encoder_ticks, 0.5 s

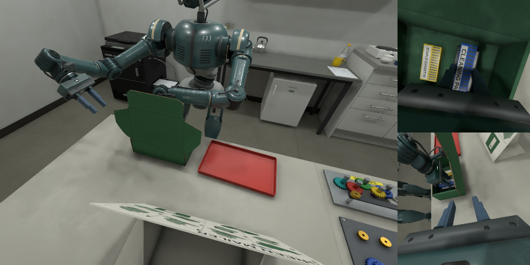R joints 63 29 -23 60 85 -106 -69, 578 -224 1008, 0 71 -71, 100 0 0, 40. L joints 67 8 -81 85 50 -89 73, 496 -31 837, 29 1 -96, -1 -100 -2, 39. Torso joints 369. Base. Camera 1040 290 1387, -75 -19 -63, -29 95 6
2765,2381,1791,2734,3016,839,1267,40,2811,2135,1127,3010,2619,1031,2884,39,369,0,0,2048

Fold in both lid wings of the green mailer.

2764,2381,1791,2735,3016,839,1268,40,2828,2139,1144,3038,2634,998,2892,53,369,0,0,2048
